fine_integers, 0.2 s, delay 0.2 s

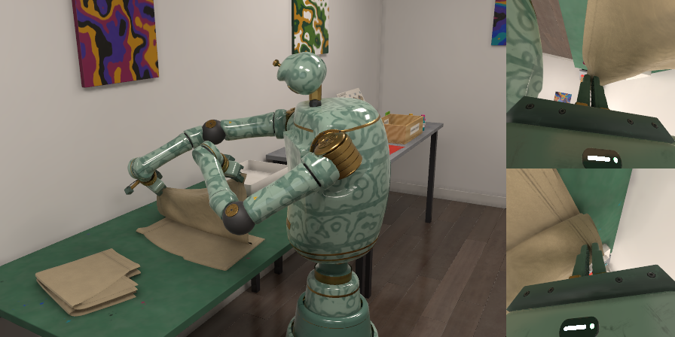R 588 -413 144, -20 -72 -67, 68 -59 43, 7. L 293 -162 252, -53 -62 -58, 76 -65 0, 4. Base. Camera 443 1526 764, -11 -96 -27, -99 13 -3
58842,-41254,14445,22481,7989,-6130,713,29256,-16219,25223,22661,10455,-11701,427,0,0,0

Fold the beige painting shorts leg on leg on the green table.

58040,-42319,14853,21561,7301,-7749,792,27796,-17949,25474,20990,9759,-13481,0,-3,-4,-1
